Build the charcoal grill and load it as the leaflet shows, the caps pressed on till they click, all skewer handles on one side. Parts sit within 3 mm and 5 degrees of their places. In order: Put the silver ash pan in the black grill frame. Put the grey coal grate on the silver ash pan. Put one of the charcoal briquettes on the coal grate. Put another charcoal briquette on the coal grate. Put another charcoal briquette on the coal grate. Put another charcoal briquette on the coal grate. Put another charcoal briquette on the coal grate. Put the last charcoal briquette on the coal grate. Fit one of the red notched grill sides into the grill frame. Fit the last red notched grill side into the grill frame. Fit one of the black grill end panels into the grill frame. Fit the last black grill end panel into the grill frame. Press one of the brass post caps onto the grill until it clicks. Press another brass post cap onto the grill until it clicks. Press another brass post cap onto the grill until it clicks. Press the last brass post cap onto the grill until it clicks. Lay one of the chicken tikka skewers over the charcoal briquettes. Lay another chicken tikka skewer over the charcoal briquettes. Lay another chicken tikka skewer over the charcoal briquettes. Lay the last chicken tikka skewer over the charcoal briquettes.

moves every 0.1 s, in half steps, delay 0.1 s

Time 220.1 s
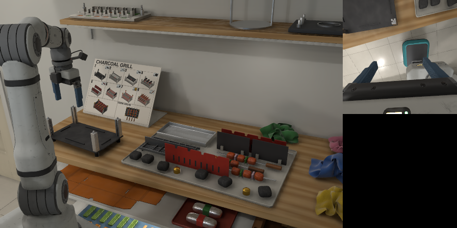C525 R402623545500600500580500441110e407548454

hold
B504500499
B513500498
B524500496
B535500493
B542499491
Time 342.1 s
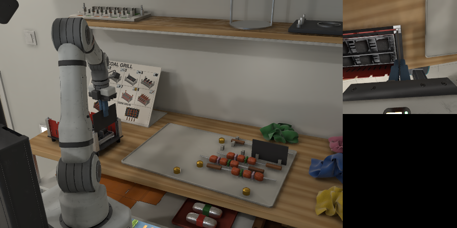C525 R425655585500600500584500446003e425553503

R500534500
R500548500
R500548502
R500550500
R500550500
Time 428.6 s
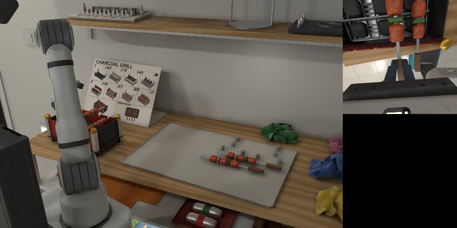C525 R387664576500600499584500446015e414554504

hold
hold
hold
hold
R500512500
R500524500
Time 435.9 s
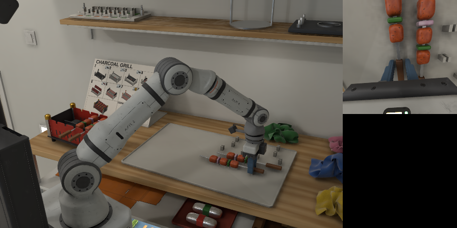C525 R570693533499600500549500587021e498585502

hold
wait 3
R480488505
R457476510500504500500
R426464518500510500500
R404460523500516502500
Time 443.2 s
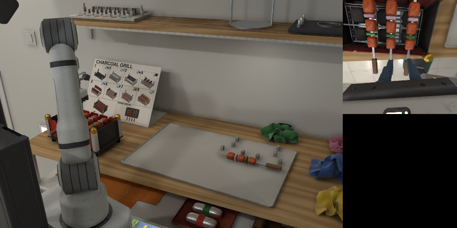C525 R400655579500600500592500461033e418552501

R618506477500474498500
R618508475500472498500
R618510475500472498500
R618512475498474498500
R618512477498474498500
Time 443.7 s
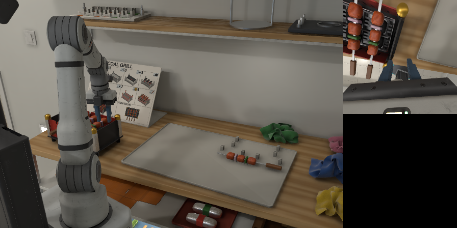C525 R429657573500600500599500484033e426550494

R616514478500474498500
R616514476500472500500
R617516473500472498500
R618516475500474498500
R617518473500474498500
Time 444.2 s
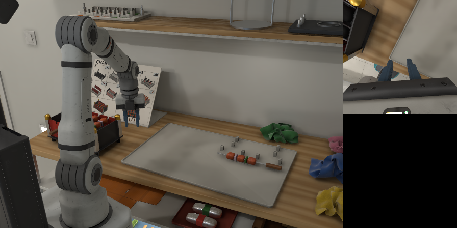C525 R458660567500600500600500507033e433550493

R617518473500474498500
R617518473500472498500
R615520474500472498500
R615520474500474498500
R615520474500474498500
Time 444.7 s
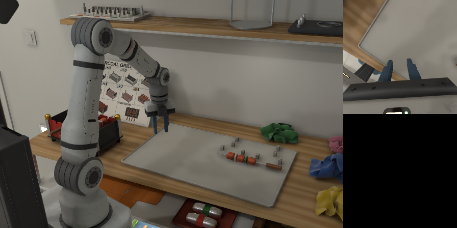C525 R486664560499600500595501530033e443552497

R617520473500474498500
R617520473500472498500
R617520473500472500500
R615518474500474500500
R615518474500474498500
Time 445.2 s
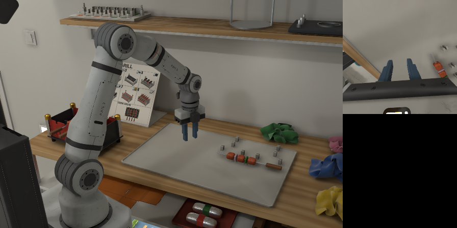C525 R515669554499600500586501551033e457557501

R615518474500474498500
R617518473500474498500
R617518473500474498500
R615516474500472498500
R614514474500472498500
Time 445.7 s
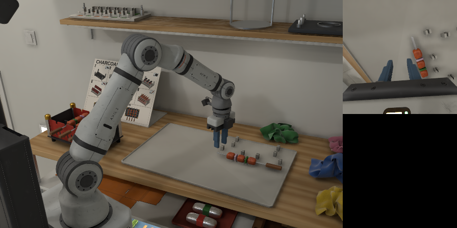C525 R544673547499600500572500569033e475567504

R615516474500474498500
R615516474500474500500
R613518472500476500500
R610520475500480498500
R596520477500486498500
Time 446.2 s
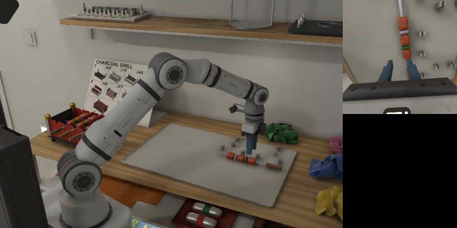C525 R573677541499600500554500584033e494582504

R578518483500492498500
R557520486500496500500
R539520491
R522514495
hold
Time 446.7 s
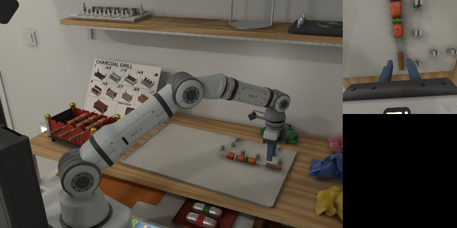C525 R589682537499600500549501587033e506597504

hold
hold
hold
R500512500
R500524500500498498500
R500538500
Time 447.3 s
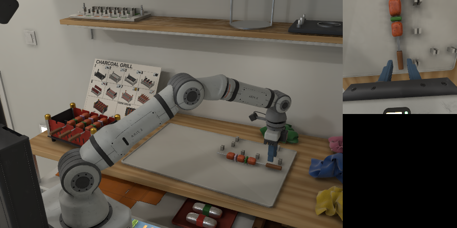C525 R589683537499600500550500587033e507598504

R500542500
R500538500
R500530500
R500516500
hold
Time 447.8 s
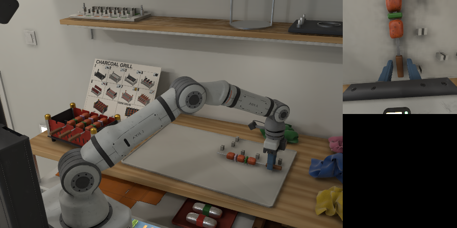C525 R589692537500600500549500587033e508602505

hold
R500498500502500500467
hold
hold
hold
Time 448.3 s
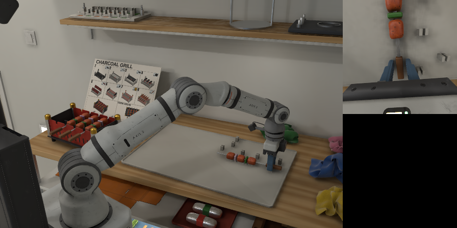C525 R589693537500600501549499587024e509602504

hold
hold
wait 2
R480488505500502500500
R459474510
R426462518500506500500
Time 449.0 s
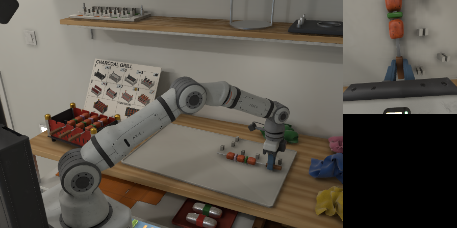C525 R588693537500600501549500587015e508601504

R404462523500512500500
R390464525500518502500
R388464526500522502500
R388466526500524502500
R387470528500524502500
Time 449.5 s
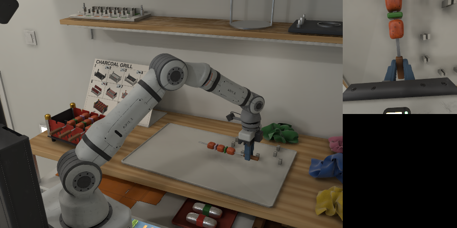C525 R565684543501600500559499581015e492581505

R385470528500524502500
R386470526500524502500
R386470526500524502500
R386472526500526502500
R387472528500526502500
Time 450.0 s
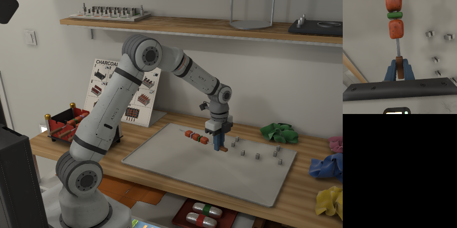C525 R537677549501600500575499566015e474566505

R387472528502524502500
R387472528502524502500
R385472526500524502500
R385474528500524502500
R385474528500524502500
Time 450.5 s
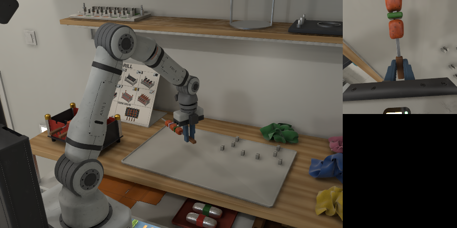C525 R508670556501600500588499548015e456557502

R387474528500526502500
R386474526500526502500
R385476528502524502500
R385476528502524502500
R385476528502524502500
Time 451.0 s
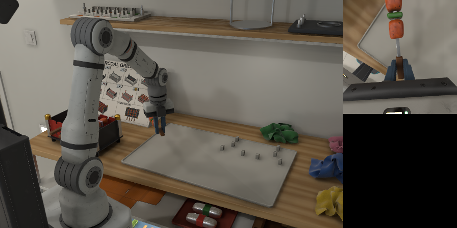C525 R480664562501600499596499528015e441552497

R385478528500526502500
R383478528500526502500
R383478530500524502500
R383478530502524502500
R383480530502524502500
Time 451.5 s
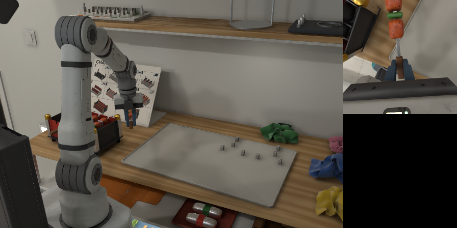C525 R451659569502600499600499506015e431550493

R383482530503526504500
R383484528501526504500
R383484528500524502500
R383486530500524502500
R381486531502524502500
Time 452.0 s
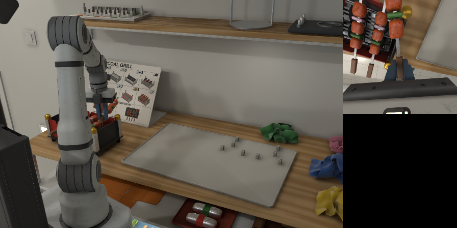C525 R422655575501600499599499484015e425550495

R381488531502526502500
R381488531500524502500
R383492530500524502500
R383498530500524502500
R383506528500524500500
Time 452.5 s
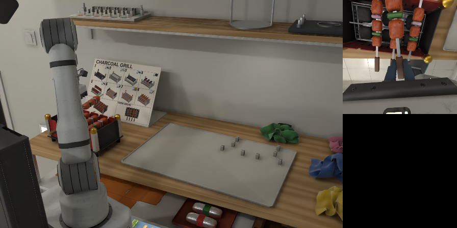C525 R393652582501600499593499464015e416553503

R385520528502522500500
R392534525502518502500
R416546520502512502500
R441552514500508502500
R469552510
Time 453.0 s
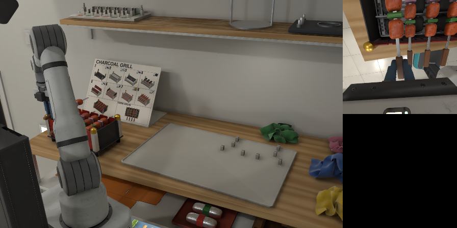C525 R366658588501600499585499448015e404560514

R487544506
R496526501
hold
hold
hold
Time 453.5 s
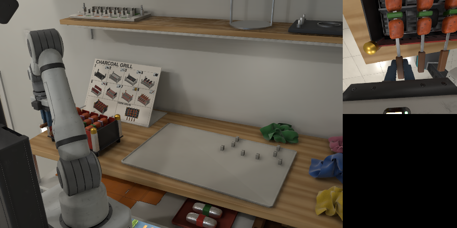C525 R362667590500600499585499447015e400563519

hold
R500512500502500500500
R500524500
R500526500
R500518500
R500510500
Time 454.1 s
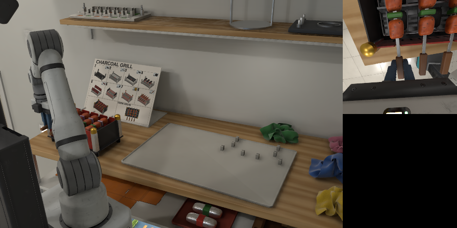C525 R362670590500600499585500447015e399564520

hold
R500500500
R500500500500500502500
hold
hold
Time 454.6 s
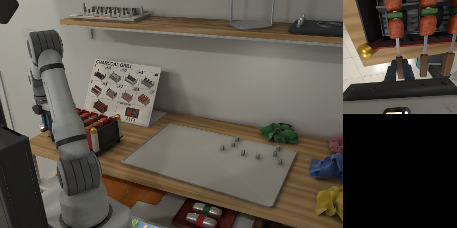C525 R362672590500600500585500447015e399565520

R500500500500500500514
R500500500500500500511
hold
hold
R500500500
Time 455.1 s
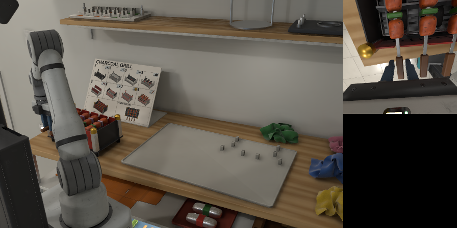C525 R362672590499600500585501447026e399564520

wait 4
R500480500
R502458498500500500540
R508434485500500500540
R518422469500500500540
R526414454500500500533
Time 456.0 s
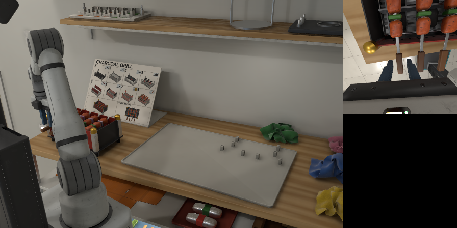C525 R362665589499600500585501447037e401562517

R531416445
R530420443
R529426447
R524440454
R519456465
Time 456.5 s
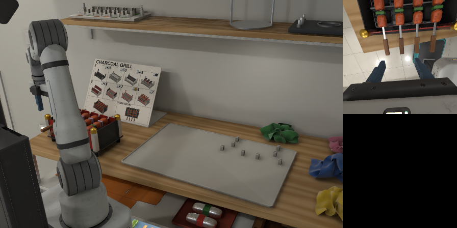C525 R369644576499600500585501447070e411553499

R513480476
R508498483
R505506489
hold
hold
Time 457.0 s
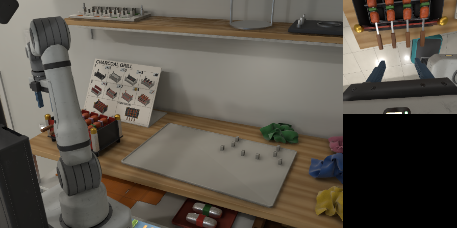C525 R372639570499600500585501447070e414551493

hold
hold
hold
hold
hold
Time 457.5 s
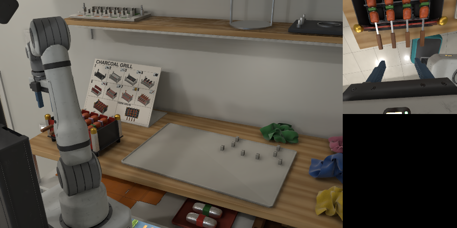C525 R373639570499600500585501447070e414551493

hold
hold
hold
hold
hold
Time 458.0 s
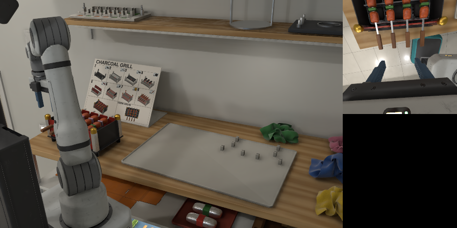C525 R373639570499600500585501447070e414551493

done
